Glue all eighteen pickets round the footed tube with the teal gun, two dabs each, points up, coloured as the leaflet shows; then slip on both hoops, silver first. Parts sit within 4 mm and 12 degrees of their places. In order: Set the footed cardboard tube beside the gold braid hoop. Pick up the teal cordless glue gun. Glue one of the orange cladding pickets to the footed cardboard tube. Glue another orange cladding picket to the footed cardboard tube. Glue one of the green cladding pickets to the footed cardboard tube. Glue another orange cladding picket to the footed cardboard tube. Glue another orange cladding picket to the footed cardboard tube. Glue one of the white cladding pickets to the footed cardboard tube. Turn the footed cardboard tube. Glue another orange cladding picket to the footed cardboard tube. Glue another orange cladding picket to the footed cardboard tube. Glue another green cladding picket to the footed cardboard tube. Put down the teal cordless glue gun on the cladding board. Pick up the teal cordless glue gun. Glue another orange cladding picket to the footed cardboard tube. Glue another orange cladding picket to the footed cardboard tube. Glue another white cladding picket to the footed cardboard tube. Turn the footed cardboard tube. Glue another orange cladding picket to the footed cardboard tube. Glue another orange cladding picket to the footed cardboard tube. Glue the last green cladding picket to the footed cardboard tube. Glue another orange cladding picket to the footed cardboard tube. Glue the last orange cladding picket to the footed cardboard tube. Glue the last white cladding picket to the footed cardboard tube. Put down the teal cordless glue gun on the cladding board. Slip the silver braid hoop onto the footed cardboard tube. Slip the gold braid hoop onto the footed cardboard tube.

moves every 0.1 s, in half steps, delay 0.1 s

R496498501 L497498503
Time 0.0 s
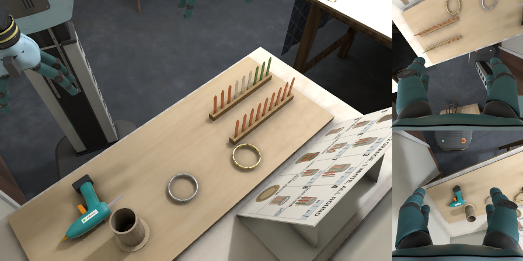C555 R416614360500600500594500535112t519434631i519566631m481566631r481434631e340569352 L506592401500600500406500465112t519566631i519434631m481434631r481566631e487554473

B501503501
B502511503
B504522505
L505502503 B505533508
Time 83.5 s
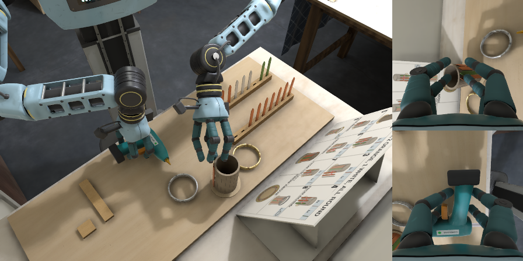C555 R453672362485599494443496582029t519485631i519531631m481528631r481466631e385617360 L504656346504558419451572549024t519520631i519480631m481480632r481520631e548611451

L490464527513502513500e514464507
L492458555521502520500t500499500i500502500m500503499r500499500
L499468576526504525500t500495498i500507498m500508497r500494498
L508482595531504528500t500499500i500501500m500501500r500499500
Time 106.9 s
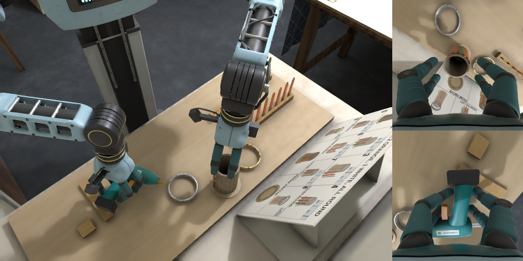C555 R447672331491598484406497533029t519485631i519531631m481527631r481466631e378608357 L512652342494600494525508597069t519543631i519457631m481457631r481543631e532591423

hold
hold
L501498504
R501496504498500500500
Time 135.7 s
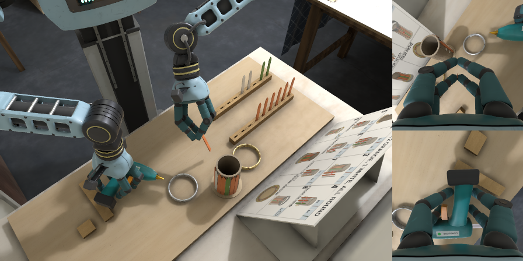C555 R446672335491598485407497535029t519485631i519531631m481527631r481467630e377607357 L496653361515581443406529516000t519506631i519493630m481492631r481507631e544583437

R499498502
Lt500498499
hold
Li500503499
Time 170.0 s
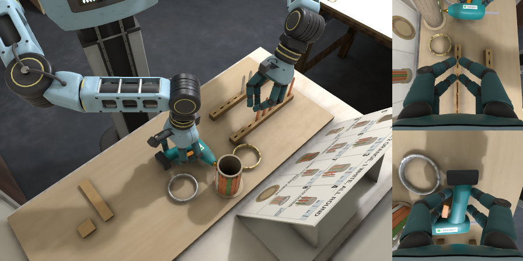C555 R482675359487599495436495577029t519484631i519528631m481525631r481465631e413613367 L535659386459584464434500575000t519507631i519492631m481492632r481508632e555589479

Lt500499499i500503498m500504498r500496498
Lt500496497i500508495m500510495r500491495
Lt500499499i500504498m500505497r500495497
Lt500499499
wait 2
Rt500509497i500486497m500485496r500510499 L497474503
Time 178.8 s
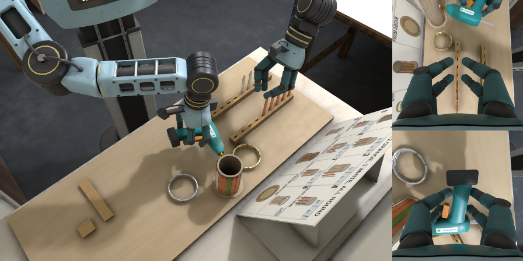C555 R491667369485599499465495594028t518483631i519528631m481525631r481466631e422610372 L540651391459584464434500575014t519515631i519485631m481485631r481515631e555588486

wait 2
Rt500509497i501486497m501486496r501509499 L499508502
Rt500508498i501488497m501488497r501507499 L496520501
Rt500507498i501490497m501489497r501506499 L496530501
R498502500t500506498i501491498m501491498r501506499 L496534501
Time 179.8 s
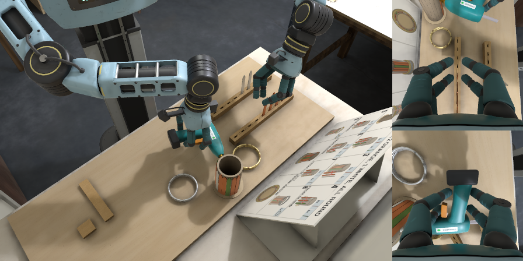C555 R491671369485599500465495594030t518483631i519529631m481526631r481463631e422612373 L540659391459584464434500576014t519515631i519485631m481485631r481515631e555589483

Ri501493499m501492498r501506500
R497498503i501493499m501493498r501506500
Ri501493499m501493499
Ri501493498m501493498r501507499
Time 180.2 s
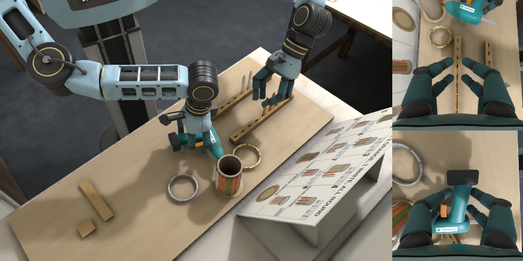C555 R491673369485599499465495594030t519483631i519529631m481526631r481462631e422612373 L540659391459584464434500575014t519515631i519485631m481485631r481515631e555589484

Ri501493498m501493498r501507499
Rt500506498i501490498m501490497r501510499 Lt500495500i500505500m500504500r500496500
Rt500510496i501484496m501483495r501516498
Rt500511496i501482496m501482495r501517498 Lt500495500i500505500m500504500r500496500
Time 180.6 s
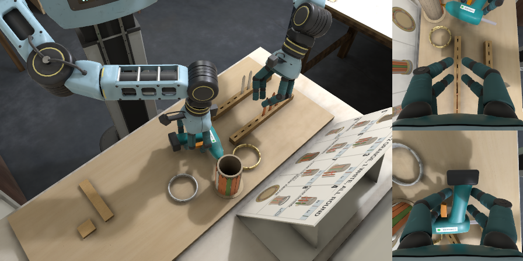C555 R491673369485599499465495594030t519483631i519529631m481526631r481462631e422612373 L540659391459584464434500575012t519514631i519486631m481486631r481515631e555589484

Rt500511496i501482496m501482495 Lt500495500i500505500m500504500r500496500
Ri501483496m501482495r501514498 Lt500495500i500505500m500504500r500496500
Ri501483495m501482494r501513497 Lt500495500i500505500m500504500r500496500
Li500504500m500504500r500496500
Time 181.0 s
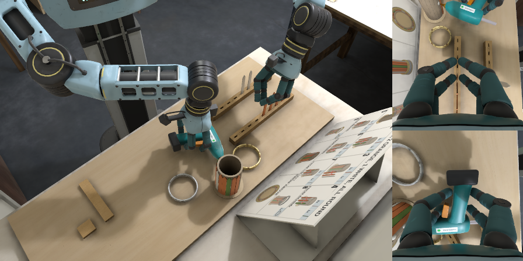C555 R491673369485599499465495594028t519484631i519528631m481525631r481465631e422612373 L540659391459584464434500575000t519507631i519492631m481491631r481510631e555589484

Lm500504500r500495500
Lt500496498i500506497m500504498r500496498
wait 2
Lm500504498r500496498
Rt500510496i501485496m501484495r501511498 L499492502
Rt500508497i501487497m501487496r501508499 L499468502t500497498
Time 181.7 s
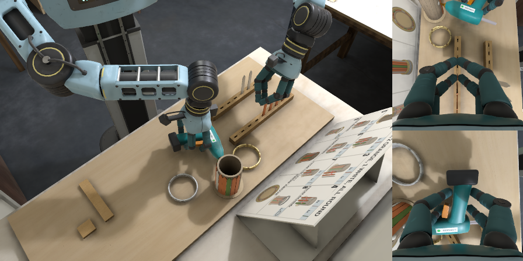C555 R491673369485599499465495594028t519484631i519528631m481525631r481466631e422612373 L540659391459584464434500575000t519505631i519493631m481493631r481508631e555589484

Rt500507498i501489498m501489497r501507499 L493444497498502499500
Rt500506498i501491498m501490497r501506499 L479434478490514494500i500505497
Ri501492499m501491498r501506500 L461444458483526490500t500497499i500504498e501480471
Ri501492498m501492498 L448472434478534487500
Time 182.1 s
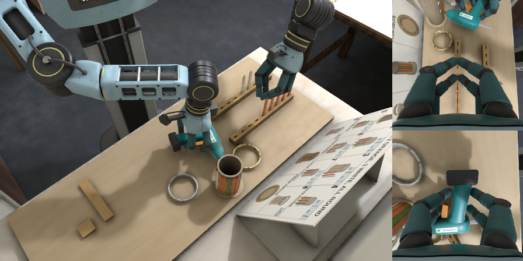C555 R491673369485599499465495594029t519483631i519528631m481525631r481464631e422612373 L539651389459583463437503578000t519506631i519493631m481493631r481508631e555587483

R495498503t500505499i501493499m501492499r501506500 L442500419476536485500t500498499
R486498520i501493499m501492499 L440518411476534487500
R473496535i501493499m501492498r501506499 L443524413475534487500
R445494535i501493499m501492498r501506499 L452522427479528488500
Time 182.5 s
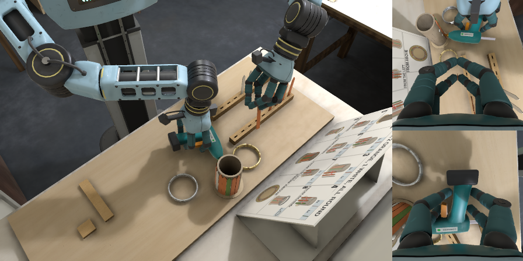C555 R490673370485599499465495594030t519483631i519529631m481526631r481462631e422613373 L531650377458582462454517587000t519506631i519493631m481493631r481508631e555586473

R421492520 L463516445481522490500
R402490500i501493498m501493498r501507499 L476510469488512494500
R400488486i501493498m501493498
R410490484i501493499m501492498r501506500
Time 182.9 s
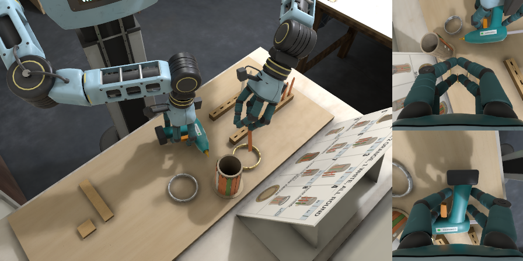C555 R479672374486599499465496594030t519483631i519529631m481526631r481462631e410615367 L524653366457580459468529590000t519506631i519493631m481493631r481508631e554587462

R429492488i501493499m501492498r501506500
R455494494 L499498502
R479496497
hold
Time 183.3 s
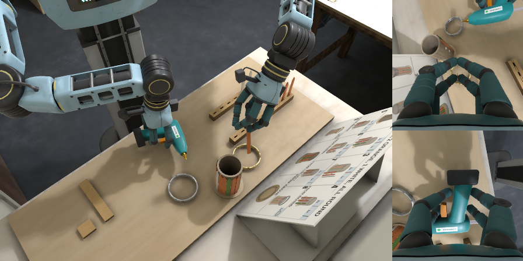C555 R466671371486599499465496594030t519483631i519529631m481526631r481462631e398616362 L524653366456580459469529590000t519506631i519493631m481493631r481508631e554587462

hold
hold
Ri501493498m501492498r501507499 L476504487
Ri501493498m501492498r501507499 L454510472500502500500e489496453
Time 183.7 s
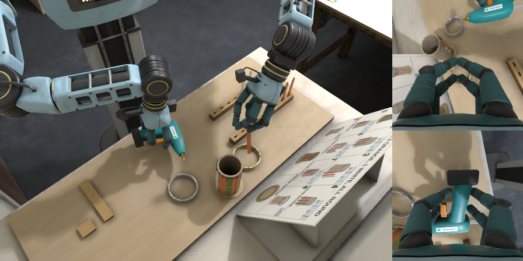C555 R466671371485599499465495594030t519483631i519529631m481526631r481462631e398616362 L524653366456580459468529590000t519506631i519493631m481493631r481508631e554587462

Ri501493499m501492498r501507499 L435514460t500498499
Ri501493499m501492498r501506499 L428514457i500503498
Ri501493499m501492498r501506499 L432514462
Ri501493499m501492498r501506500 L443514468
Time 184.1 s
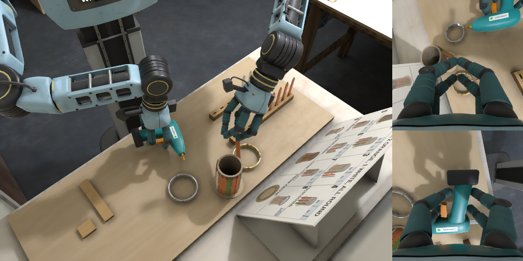C555 R466671371485599499465495594030t519483631i519529631m481526631r481462631e398616362 L515656360456580459469529591000t519506631i519493631m481493631r481508631e552587454

Ri501493499m501492498r501506500 L460510476
Ri501493499m501492498r501506500 L474508484
Ri501493499m501492498r501507499 L483506490
Ri501493499m501492498r501507499 L490506494
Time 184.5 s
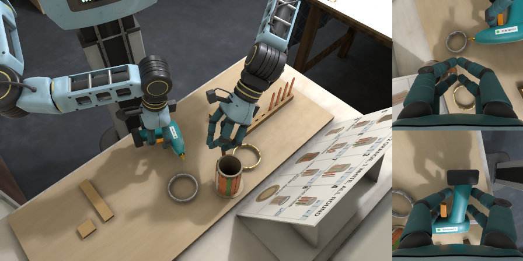C555 R466671371485599499465495594030t519483631i519529631m481526631r481462631e398616362 L507658355456580459469529591000t519506631i519493630m481493631r481508631e550588447

Ri501493499m501492498r501507499 L495504497
Ri501493499m501492498r501506500 L498502499
Ri501493499m501492498r501506500 L499500502493500496500t500503500i500499500m500500499r500500499
Ri501493499m501492498r501506500 L496498507484500493500t500511500i500491500m500493500r500507500e505490513
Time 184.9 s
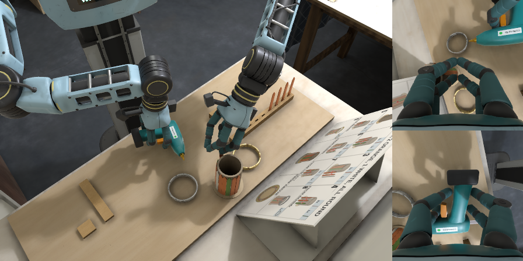C555 R466671371485599499465495594030t519483631i519529631m481526631r481462631e398616362 L506659354456580459469529591000t519506631i519493630m481493631r481508631e549588446

Ri501493499m501492498r501507499 L496496509471500490500t500515501i500486501m500488501r500512501
Ri501493499m501492498r501507499 L494494512462500486500m500489501r500511501
Ri501493499m501492498r501507499 L496494509457500483500t500506500
Ri501493499m501492498r501506500 L496492509455500484500i500497500e512500532
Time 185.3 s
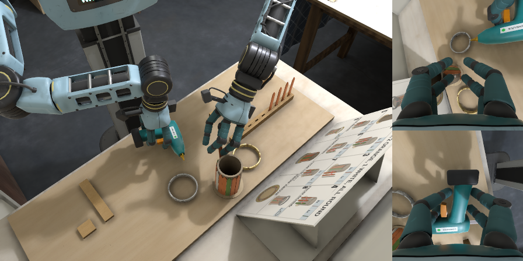C555 R466671371485599499465495594030t519483631i519529631m481526631r481462631e398616362 L506659354460576448471543585021t519519631i519482631m481483631r481517631e551586450

Ri502493499m501492498r501506500 L492492508456500486500e515532540
Ri502493499m502492498r501506500e500498500 L493490504456500488500e515560546
Ri502493498m502492498r501507499 L498490492469500491500i500501500e509546529
Ri502493498m502492498r501507499 L506490480t500499500
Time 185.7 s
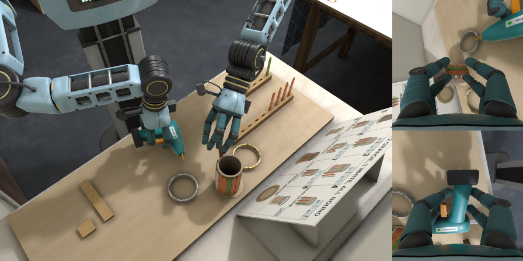C555 R466671371485599499465495594030t519483631i519529631m481526631r481462631e398616362 L506657355467561428476568569026t519521631i519479631m481480631r481520631e553592458

Ri502493499m502492498r501507499 L508492473
Ri502493499m502492498r501506499 L508494472498500499500
Ri502493499m502492498r501506499 L505496478
Ri502493499m502492498r501506500 L504498489
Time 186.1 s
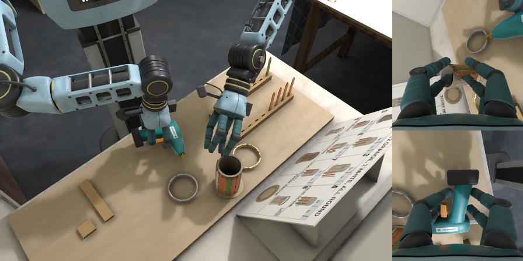C555 R466671371485599499465495594030t519483631i519529631m481526631r481462631e398616362 L507656351468558426477572566024t519520631i519480631m481480631r481520631e553591455

Ri502493499m502492498r501506500 L501498496
Ri502493499m502492498r501507500 L499498496
Ri502493499m502492498r501507499 L499498496
Ri502493499m502492498r501507499 L499498494
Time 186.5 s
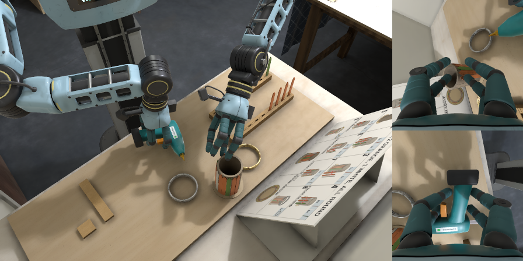C555 R466671371485599499465495594030t519483631i519529631m481526631r481462631e398616362 L508656349468558425478572566024t519520631i519480631m481480631r481520631e552590453

Ri502493499m502492498r501507499
Ri502493499m502492498r501506500
Ri502493499m502492498r501506500
Ri502493499m502492498r501506500
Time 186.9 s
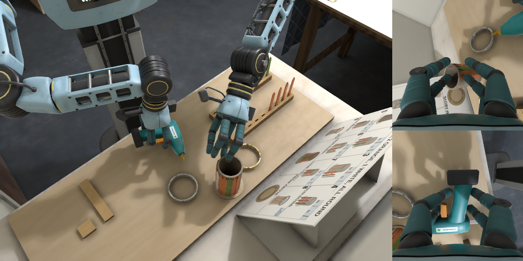C555 R466671371485599499465495594030t519483631i519529631m481526631r481462631e398616362 L508656348468558425478572566024t519520631i519480631m481480631r481520631e552590453

Ri502493499m502492498r501507499
Ri502493499m502492498r501507499
Ri502493499m502492498r501507499
Ri502493499m502492498r501506500
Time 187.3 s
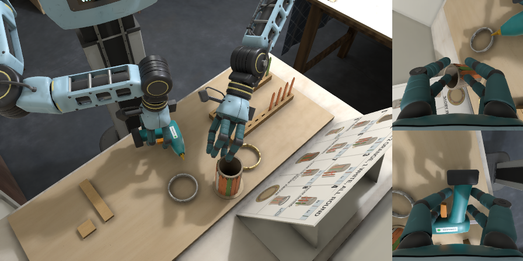C555 R466671371485599499465495594030t519483631i519529631m481526631r481462631e398616362 L508656348468558425478572566024t519520631i519480631m481480631r481520631e552590453

Ri502493499m502492498r501506500 L495500503
Ri502493499m502492498r501506500
Ri502493499m502492498r501507500
Ri502493499m502492498r501507499
Ri502493499m502492498r501507499
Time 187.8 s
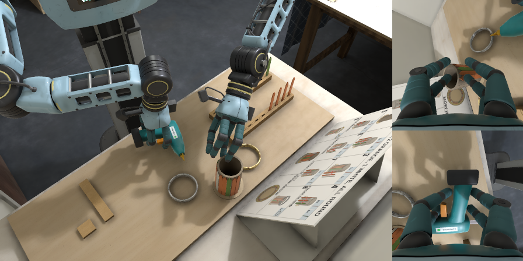C555 R466671371485599499465495594030t519483631i519529631m481526631r481462631e398616362 L508656348468558425478572566024t519520631i519480631m481480631r481520631e552590453

Ri502493499m502492498r501507499
Ri502493499m502492498r501506500 L497496503t500496500i500505500m500505500r500495500
Ri502493499m502492498r501506500 L495478515507496504500t500495500
Ri502493499m502492498r501506500 L495460532514492509500t500499500i500501499m500502499r500498499
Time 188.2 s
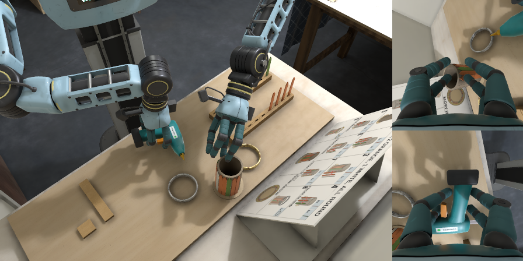C555 R466671371485599499465495594030t519483631i519529631m481526631r481462631e398616362 L508656348468558425478572566020t519518631i519482631m481482631r481518631e552589454

Ri502493498m502492498r501507499 L505458565524488513500t500496499i500507498m500507498r500493498e511456549
Ri502493498m502492498r501507499 L515470593531484518500t500499500i500502500m500501500r500499500e516474578
Ri502493499m502492498r501507499 L525486615536482521500t500497499i500504499m500505499r500495499e518504603
R500498502i502493499m502492498r501506499 L530494622538482522500t500496499i500506498m500507498r500493498
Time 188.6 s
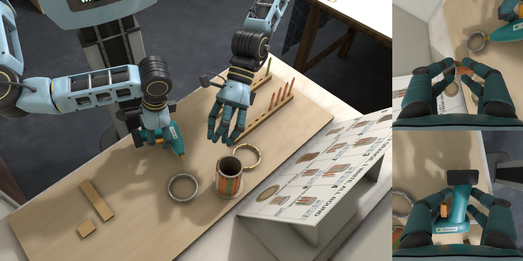C555 R466671371485599500465495594030t519483631i519529631m481526631r481462631e398616362 L510650357469564430469563571013t519515630i519486630m481487630r481514630e554584461

R520496506i502493499m502492498r501506499 L533500626540482522500t500500501i500499501m500498501r500501501
R543496509i502493499m502492498r501506500 L533500626540482524500m500496501
R575492513i502493499m502492498r501506500 L533500624540482524500t500502501
R598490516i502493499m502492498r501507500 L535502623540482524500r500503500
